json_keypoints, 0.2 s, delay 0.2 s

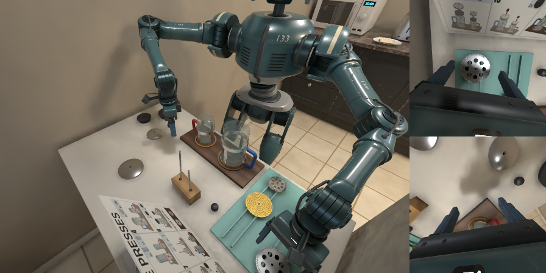R 431 -230 910, 0 0 -100, -68 -73 0, 90. L 655 304 879, 31 -13 -94, -38 -92 0, 99. Base. Camera 862 226 1424, -61 -40 -68, -55 83 0
{"right": {"points": [430.8, -230.1, 1030.3, 468.1, -189.4, 910.5, 393.4, -269.7, 910.2]}, "left": {"points": [617.3, 319.2, 991.5, 631.7, 248.4, 878.6, 677.7, 358.7, 878.5]}, "base": [0.0, 0.0, 0.000]}

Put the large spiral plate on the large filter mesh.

{"right": {"points": [430.7, -229.9, 1030.5, 467.8, -189.3, 910.6, 393.1, -269.5, 910.4]}, "left": {"points": [616.1, 321.2, 967.0, 631.5, 250.5, 854.1, 677.5, 360.8, 854.6]}, "base": [0.1, -0.1, 0.000]}
